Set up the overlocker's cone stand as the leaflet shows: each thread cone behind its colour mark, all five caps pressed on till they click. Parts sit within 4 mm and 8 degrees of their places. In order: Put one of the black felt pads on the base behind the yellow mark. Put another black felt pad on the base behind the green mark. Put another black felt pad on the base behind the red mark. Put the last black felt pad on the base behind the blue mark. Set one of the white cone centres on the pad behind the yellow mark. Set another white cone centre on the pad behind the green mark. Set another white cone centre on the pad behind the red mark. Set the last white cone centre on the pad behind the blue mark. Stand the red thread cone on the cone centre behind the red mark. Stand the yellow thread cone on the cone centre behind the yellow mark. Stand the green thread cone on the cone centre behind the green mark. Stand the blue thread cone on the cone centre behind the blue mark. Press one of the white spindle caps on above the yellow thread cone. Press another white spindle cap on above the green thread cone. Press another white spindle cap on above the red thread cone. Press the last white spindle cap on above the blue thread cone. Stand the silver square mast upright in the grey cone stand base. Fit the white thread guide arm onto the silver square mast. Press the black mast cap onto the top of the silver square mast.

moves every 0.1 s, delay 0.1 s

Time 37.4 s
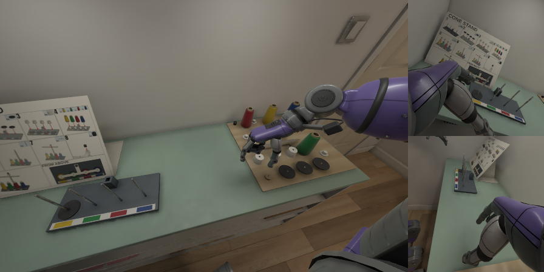C546 R544591309491595469403499526045t515506625i515588626m506543574r490540566e620527268 L384579234573550547554500416096t515512623i521394624m504394625r487393622e413544140 E471546

R553512509
R552516509500501499500e503503488
R549523509500502499500e501508496
R543528508e500508502
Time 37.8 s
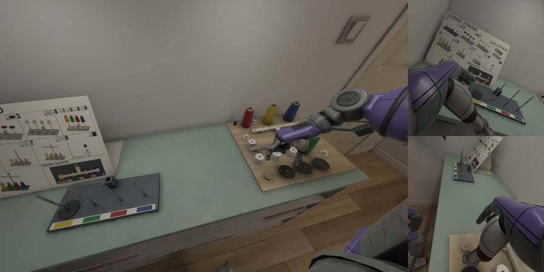C546 R567596313490594469404500528045t515506625i515588626m506543574r490540566e622526261 L384579234573550547554500416096t515512623i521394624m504394625r487393622e413544140 E471546

R528527505
R513523503
R504515501
R501505500
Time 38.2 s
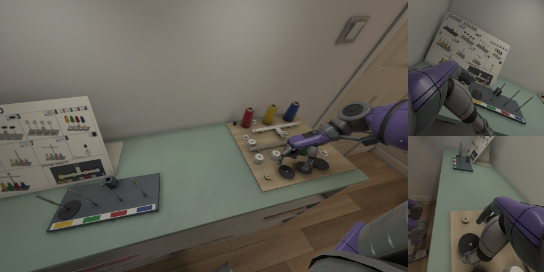C546 R581607315490594468404500529045t515506625i515588626m506543574r490540566e622529263 L384579234573550547554500416096t515512623i521394624m504394625r487393622e413544139 E471546

hold
hold
hold
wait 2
R499500500
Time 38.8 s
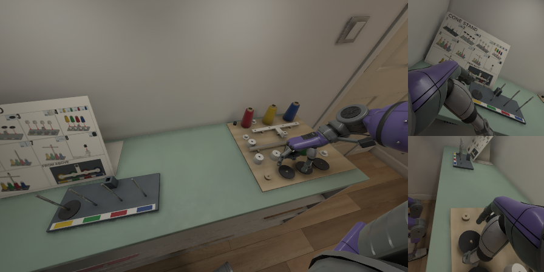C546 R581609315491594468404500529045t515506625i515588626m506543574r490540566e622529264 L384579234573550547554500416096t515512623i521394624m504394625r487393622e413544140 E471546

hold
hold
hold
R500509500
R500517500
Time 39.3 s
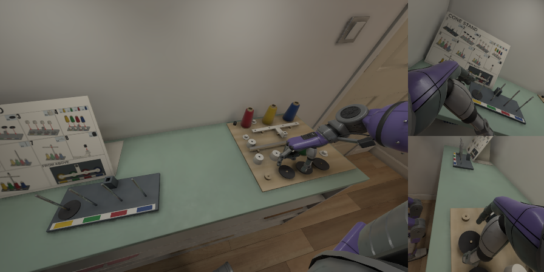C546 R581609315491594469404500529045t515506625i515588626m506543574r490540566e622529264 L384579234573550547554500416096t515512623i521394624m504394625r487393622e413544140 E471546

R500519500500501500500
R500515500
R500509500
R500503500
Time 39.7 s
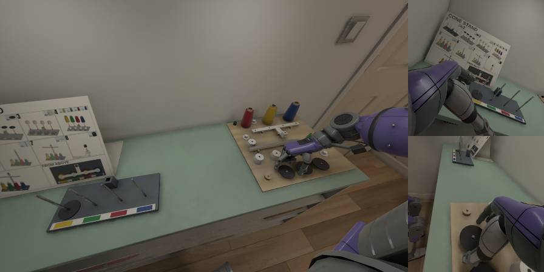C546 R581615315490594468405500530045t515506625i515588626m506543574r490540566e621531267 L384579234573550547554500416096t515512623i521394624m504394625r487393622e413544140 E471546

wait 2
Rt500501500i500498500
Rt500503500i500496500
hold
Rt500503500i500496500
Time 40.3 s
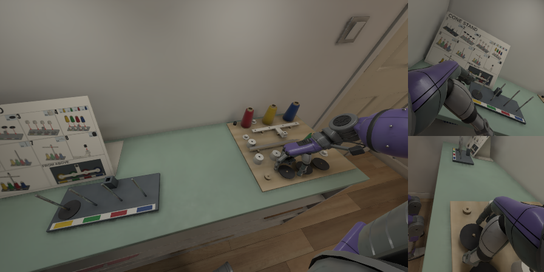C546 R581617315491594469405500530043t515507625i515586626m506543574r490540566e621531267 L384579234573550547554500416096t515512623i521394624m504394625r487393622e413544140 E471546

Rt500503500i500496500
Rt500503500i500496500
Rt500503500i500495500
Rt500503500i500495500
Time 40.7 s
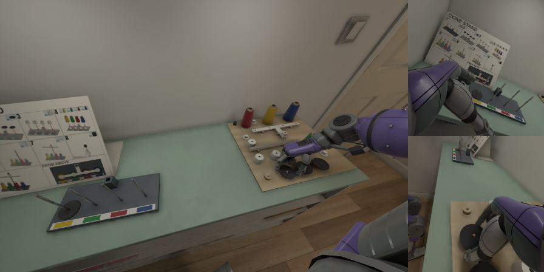C546 R581617315491594469405500530036t515511625i515581626m506543574r490540566e621531267 L384579234573550547554500416096t515512623i521394624m504394625r487393622e413544140 E471546

Rt500503500i501500500
Rt500504500i500501500
Rt500504500i500501500
Rt501501500i500497500
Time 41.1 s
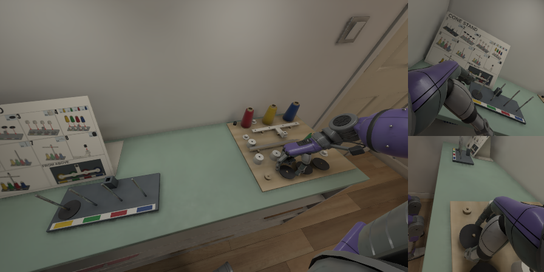C546 R581617315491594469405500530033t514514625i515581626m506543574r490540566e621531267 L384579234573550547554500416096t515512623i521394624m504394625r487393622e413544140 E471546

Rt501504499i501492499m500500499r500500499
Rt501508499i501487499m500500497r500500497
Rt500510499
Rt500512499i501487499m500500497r500500497
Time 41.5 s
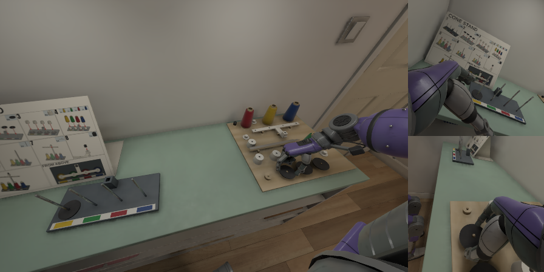C546 R581617315491594469405500530031t515514624i515579625m506543572r490541564e621531267 L384579234573550547554500416096t515512623i521394624m504394625r487393622e413544140 E471546

R500498500m500500497r500500497
R500490500m500500497
R499481500i501488498m500500497r500500497
R492471499501499501500
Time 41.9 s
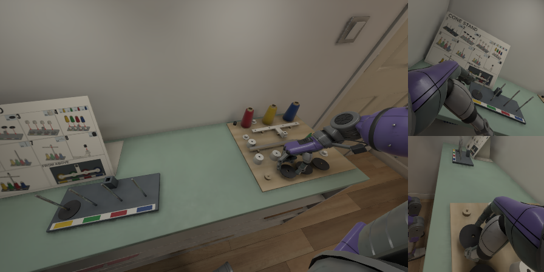C546 R580614315490594469405500530031t515515624i515578626m506543568r490541561e621530266 L384579234573550547554500416096t515512623i521394624m504394625r487393622e413544139 E471546

R482465496500498501500m500500497r500501497
R468470494500498500500
R455478492500498500500e500499499
R448484491500497500500m500501498r500501498
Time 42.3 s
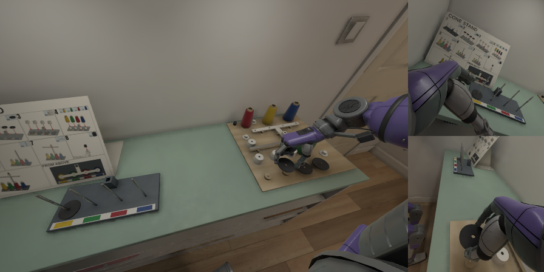C546 R573602314491595469404500528031t515514625i515578625m506543565r490541558e622527262 L384579234573550547554500416096t515512623i521394624m504394625r487393622e413544140 E471546

R447487491499497500500
R446489491499498501500
R446490491500498501500
R447490491500497501500
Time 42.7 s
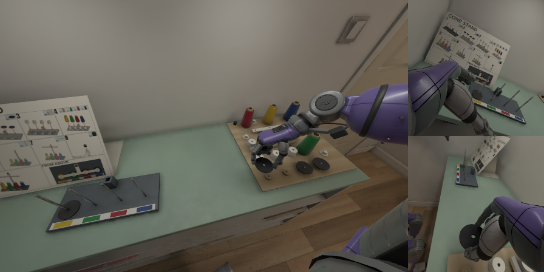C546 R547595310492594468403500524032t515514625i515578625m506544563r490542556e620527268 L384579234573550547554500416096t515512623i521394624m504394625r487393622e413544139 E471546

R447490490500497501500
R447491490500497500500
R446491490500497500500
R445491491500498501500
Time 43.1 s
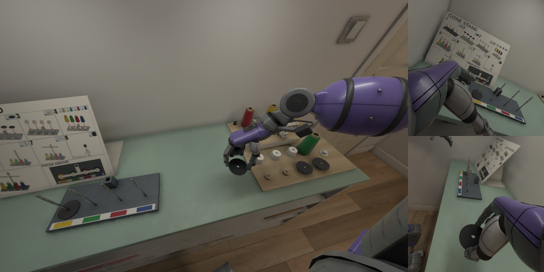C546 R524591306494595468402501519032t515514625i515578625m506544563r490542556e615530282 L384579234573550547554500416096t515512623i521394624m504394625r487393622e413544139 E471546

R446490491500498501500
R447490491500498500500e466505542
R446490490500497500500e460504542
R446490491501497501500e454503539
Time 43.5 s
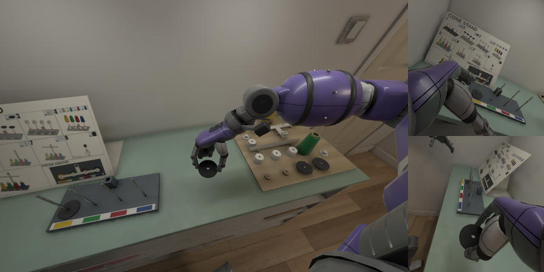C546 R500587302496594468401501515032t515514625i515578625m506544563r490542556e602534301 L384579234573550547554500416096t515512623i521394624m504394625r487393622e413544140 E471546

R448492491500498501500
R448491491500498501500
R447491491500498500500
R445490491500497500500
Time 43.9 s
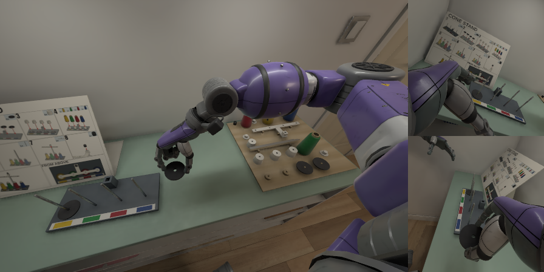C546 R480583298496594467401500511032t515514625i515578625m506544563r490542556e581535316 L384579234573550547554500416096t515512623i521394624m504394625r487393622e413544139 E471546

R446490491500497501500e442496516
R446490490500498501500e443494511
R447491491501498501500e445494507
R448492491501498501500e445496502
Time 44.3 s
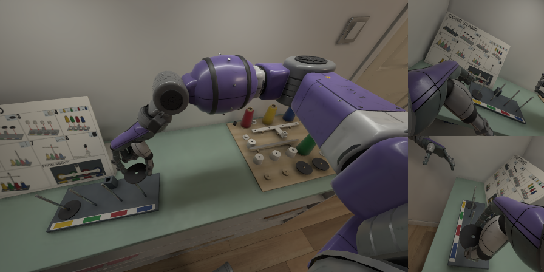C546 R453579294498594467400500507032t515514625i515578625m506544563r490542556e555534324 L384579234573550547554500416096t515512623i521394624m504394625r487393622e413544140 E471546

R447492491500497501500e446497498
R447494492500497501500
R445498491500498500500
R448505491501498501500
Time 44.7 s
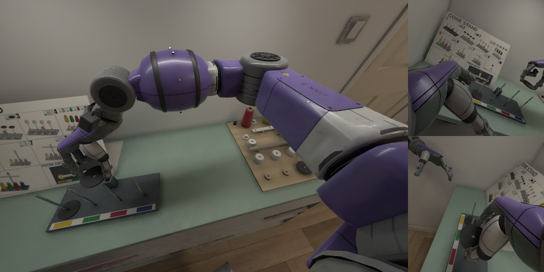C546 R430575290500594467400500502032t515514625i515578625m506544563r490542556e530533323 L384579234573550547554500416096t515512623i521394624m504394625r487393622e413544139 E471546

R453513492501498501500
R469519496500499501500
R484520499e487509493
R495514500
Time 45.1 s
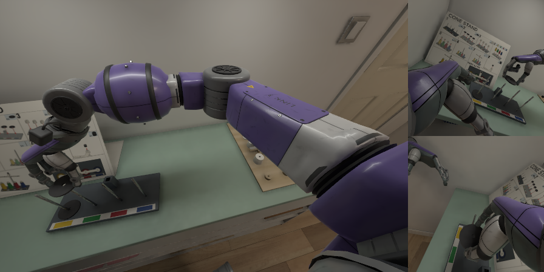C546 R413581287500594467400500499032t515514625i515578625m506544563r490542556e511537317 L384579234573550547554500416096t515512623i521394624m504394625r487393622e413544140 E471546

hold
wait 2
R500500501
R500501501
R500503500
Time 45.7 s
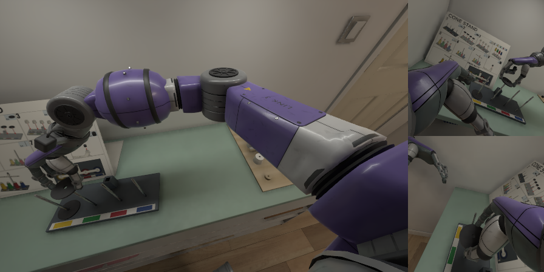C546 R412584287500594467400500500032t515514625i515578625m506544563r490542556e510538316 L384579234573550547554500416096t515512623i521394624m504394625r487393622e413544139 E471546

R500507500
R500517500
R500527500
R500540500
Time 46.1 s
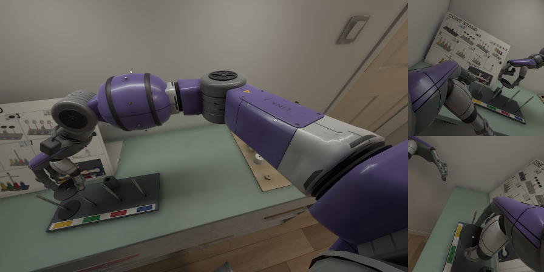C546 R412587287500594467400499500032t515514625i515578625m506544563r490542556e510540316 L384579234573550547554500416096t515512623i521394624m504394625r487393622e413544139 E471546

R500549500e498526493
R500549500e498524492
R500540500e498521493
R500529500e498516494
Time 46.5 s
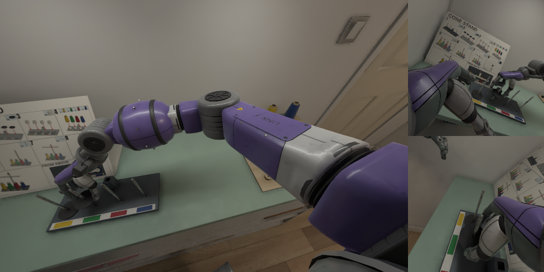C546 R412607287500594467400500500032t515514625i515578625m506544563r490542556e509550313 L384579234573550547554500416096t515512623i521394624m504394625r487393622e413544140 E471546

R500521500
R500510500
R500504500
hold
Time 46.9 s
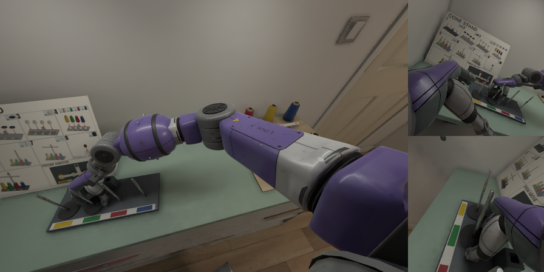C546 R412616287500594467400500500032t515514625i515578625m506544563r490542556e509556311 L384579234573550547554500416096t515512623i521394624m504394625r487393622e413544140 E471546

hold
R500500500500499500500t499509499i501491499m500501500r500501500
R500500500500498500500t500503500i501497500m500501500r500501500
R500500500500498500500t500499500i500501500m500499500r500499500
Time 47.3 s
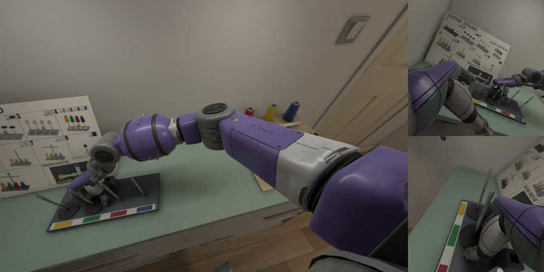C546 R412616287500595467400500499032t515514625i515578625m506545563r490543556e509556311 L384579234573550547554500416096t515512623i521394624m504394625r487393622e413544140 E471546

R500500500500498500500i500501500m500499500r500499500
R500500500500498500500t500498500i499502500
R500498500500498500500t500498500i500502500
R500488500t500494500i500505500m500500502r500500502
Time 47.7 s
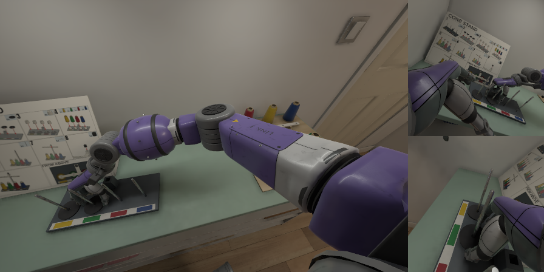C546 R412616287501595467400500496035t515512625i515580625m506544563r490542556e508556311 L384579234573550547554500416096t515512623i521394624m504394625r487393622e413544140 E471546

R500476500t500494500i500507500m500499506r500499505
R500461500m500499507r500498507
R500451500m500500506r500498506e502471510
R500446500m500501505r500499505e501468509
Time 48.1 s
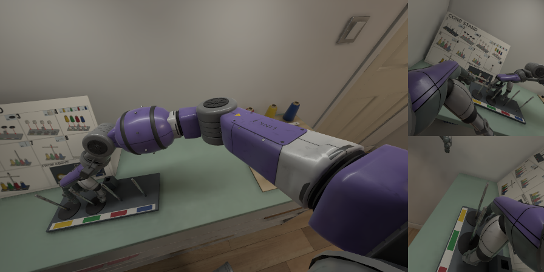C546 R412606287501595467400500495043t515506625i515587625m506543568r490541561e509551313 L384579234573550547554500416096t515512623i521394624m504394625r487393622e413544139 E471546

R500446500r500500503e501470506
R501446501500501500500m500500502e502470505
R505448501500502500500e506470506
R523466504499500500500m500500501e520482511
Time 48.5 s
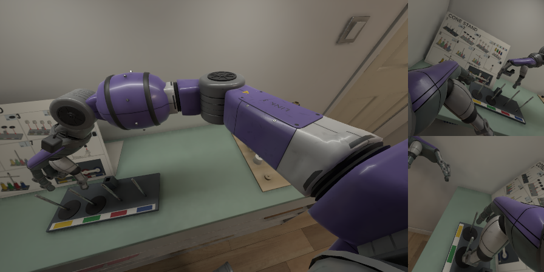C546 R412585287501595468400499495045t515506625i515588625m506544573r490540565e510537316 L384579234573550547554500416096t515512623i521394624m504394625r487393622e413544140 E471546

R541482508500496500500e537493516
R551497510500494500500e546502516
R553504510499493499500e548507513
R553507509499492499500e547509509
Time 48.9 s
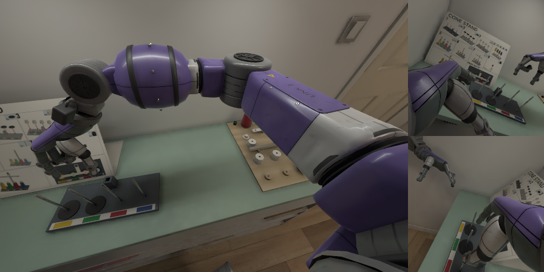C546 R427572290501595468400499492045t515506625i515588625m506544574r490540566e524532322 L384579234573550547554500416096t515512623i521394624m504394625r487393622e413544139 E471546

R554509509500492499500e548510506
R554510510500492499500e549510503
R554511510499492499500e548510499
R554511510499491499500e548508496
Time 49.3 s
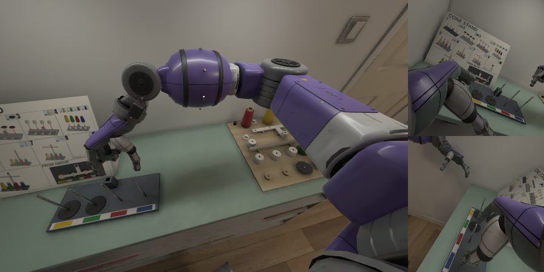C546 R450575294505595468402499482045t515506625i515588625m506544574r490540566e545536325 L384579234573550547554500416096t515512623i521394624m504394625r487393622e413544139 E471546

R553511509500491500500e547506493
R553512509500492499500e546505491
R553511510500492499500
R553511510499492499500
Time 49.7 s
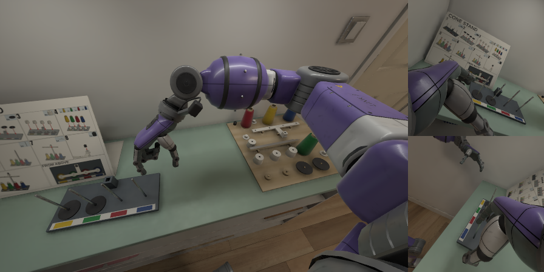C546 R474580298509595469404499470045t515506625i515588625m506544574r490540566e565539322 L384579234573550547554500416096t515512623i521394624m504394625r487393622e413544139 E471546

R553510510499492499500
R555511510500492499500
R554511509500492500500
R554510510500492500500e534494478
